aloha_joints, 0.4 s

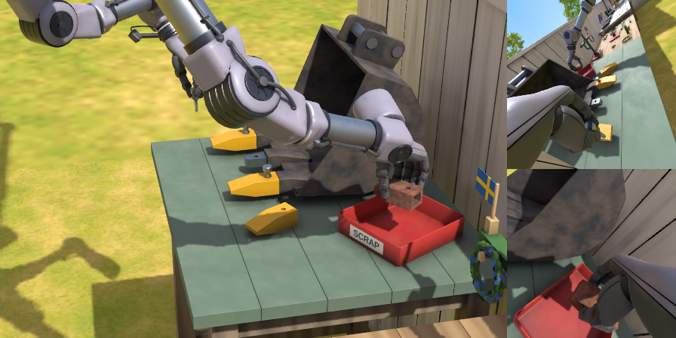R joints 6 34 56 -119 36 141, 491 -452 101, 0 0 -100, 100 7 0, 34, tips 16 22 124, 23 71 125, 5 71 125, -13 71 122, -33 69 109. L joints 20 -5 76 38 -91 -88, 497 103 151, 7 -10 -99, 2 99 -10, 6, tips 16 -36 124, 21 -57 125, 5 -57 125, -11 -51 122, -29 -53 110. Torso joints 645. Base. Camera -768 -1221 879, 66 60 -45, 67 -74 0
[0.346, -0.095, 1.327, 0.655, -1.584, -1.543, 0.06, 0.016, -0.036, 0.124, 0.021, -0.057, 0.125, 0.005, -0.057, 0.125, -0.011, -0.051, 0.122, -0.029, -0.053, 0.110, 0.113, 0.593, 0.981, -2.081, 0.632, 2.462, 0.35, 0.016, 0.022, 0.124, 0.023, 0.071, 0.125, 0.005, 0.071, 0.125, -0.013, 0.071, 0.122, -0.033, 0.069, 0.109, 0.645, 0.000, 0.000, 0.000]

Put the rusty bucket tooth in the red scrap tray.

[0.347, -0.095, 1.326, 0.655, -1.584, -1.543, 0.00, 0.018, -0.053, 0.117, 0.020, -0.046, 0.121, 0.005, -0.047, 0.120, -0.011, -0.051, 0.122, -0.030, -0.053, 0.110, 0.118, 0.583, 0.964, -2.078, 0.620, 2.443, 0.20, 0.022, 0.076, 0.094, 0.020, 0.041, 0.113, 0.005, 0.052, 0.118, -0.012, 0.062, 0.119, -0.034, 0.065, 0.109, 0.645, 0.000, 0.000, 0.000]
